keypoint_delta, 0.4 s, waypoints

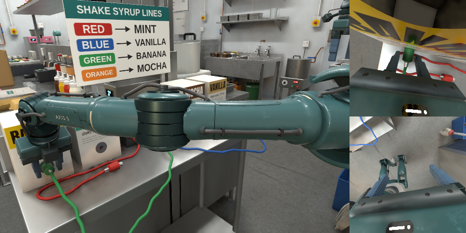R 589 84 821, 0 100 0, 85 0 52, 110. L -346 331 518, -27 91 31, 73 -1 68, 40. Base. Camera 390, -1 34 94, 100 2 0

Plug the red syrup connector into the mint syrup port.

R500501501 L513460484516499502512501522
